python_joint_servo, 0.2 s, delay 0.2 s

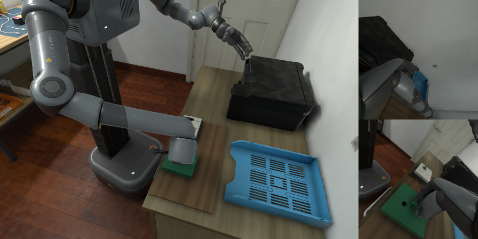R joints 41 48 -57 77 103 -64 -84, 527 -193 48, 0 0 -100, -22 98 0, 6, tips 17 36 123, 25 58 124, 6 58 124, -13 41 60. L joints -12 56 -11 133 31 -27 127, 544 199 355, 45 -89 -10, -80 -45 41, 96, tips 17 13 122, 29 -106 123, 6 -107 125, -18 -107 121. Torso joints 735. Base. Camera 711 -608 718, -32 63 -71, 87 48 4
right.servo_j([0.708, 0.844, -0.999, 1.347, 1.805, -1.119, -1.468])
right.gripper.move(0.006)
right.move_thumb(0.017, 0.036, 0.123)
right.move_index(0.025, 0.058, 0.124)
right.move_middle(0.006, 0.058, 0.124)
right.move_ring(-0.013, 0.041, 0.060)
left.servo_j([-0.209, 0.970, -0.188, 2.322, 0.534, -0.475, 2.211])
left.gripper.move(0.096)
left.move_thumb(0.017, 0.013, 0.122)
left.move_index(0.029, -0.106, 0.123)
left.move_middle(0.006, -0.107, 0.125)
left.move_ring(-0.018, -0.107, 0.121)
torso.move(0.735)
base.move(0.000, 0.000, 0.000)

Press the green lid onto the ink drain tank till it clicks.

right.servo_j([0.720, 0.906, -0.990, 1.448, 1.809, -1.125, -1.394])
right.gripper.move(0.000)
right.move_thumb(0.020, 0.062, 0.111)
right.move_index(0.024, 0.045, 0.119)
right.move_middle(0.006, 0.044, 0.118)
right.move_ring(-0.013, 0.042, 0.057)
left.servo_j([-0.210, 0.971, -0.186, 2.324, 0.535, -0.476, 2.212])
